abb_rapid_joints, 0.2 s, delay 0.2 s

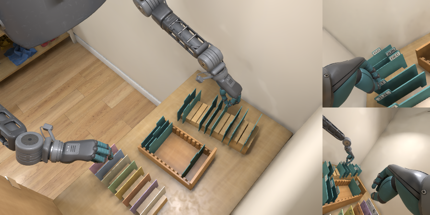R joints -41 18 5 127 77 -41 -69, 332 -177 300, 36 35 -86, 61 61 50, 10, tips 15 34 124, 24 59 125, 6 59 126, -10 40 66. L joints -13 19 -3 97 5 -43 20, 460 334 150, 6 0 -100, -99 -16 -6, 0, tips 15 -40 124, 24 -53 126, 6 -54 125, -10 -40 64. Torso joints 749. Base. Camera 693 -222 1063, -40 33 -86, 71 70 -7
T_ROB_R: MoveAbsJ [-41.1,18.4,5.4,127.3,76.6,-41.1,-68.6], vmax, fine, tool0;
T_ROB_R: g_MoveTo 9.6;
T_ROB_R: Set_thumb [15.1,34.2,124.4];
T_ROB_R: Set_index [23.7,58.7,125.2];
T_ROB_R: Set_middle [5.9,58.8,125.6];
T_ROB_R: Set_ring [-10.1,40.2,66.3];
T_ROB_L: MoveAbsJ [-13.2,19.2,-3.1,96.6,5.4,-43.4,20.5], vmax, fine, tool0;
T_ROB_L: g_MoveTo 0.0;
T_ROB_L: Set_thumb [14.9,-39.8,124.3];
T_ROB_L: Set_index [24.5,-53.1,125.8];
T_ROB_L: Set_middle [6.1,-53.8,124.9];
T_ROB_L: Set_ring [-9.8,-40.3,64.3];
Set_torso [748.5];
Set_base [0.0,0.0,0.0];

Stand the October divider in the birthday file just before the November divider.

T_ROB_R: g_MoveTo 9.4;
T_ROB_R: Set_thumb [15.1,34.7,124.0];
T_ROB_R: Set_index [23.7,59.2,124.9];
T_ROB_R: Set_middle [5.9,58.3,125.1];
T_ROB_R: Set_ring [-10.2,39.9,66.6];
T_ROB_L: MoveAbsJ [-14.3,20.3,-2.0,104.9,6.4,-50.6,20.8], vmax, fine, tool0;
T_ROB_L: g_MoveTo 0.2;
T_ROB_L: Set_thumb [15.7,-52.5,120.6];
T_ROB_L: Set_index [23.0,-46.8,123.8];
T_ROB_L: Set_middle [6.1,-49.8,123.0];
T_ROB_L: Set_ring [-9.8,-40.3,59.9];
Set_base [-0.2,0.0,0.0];
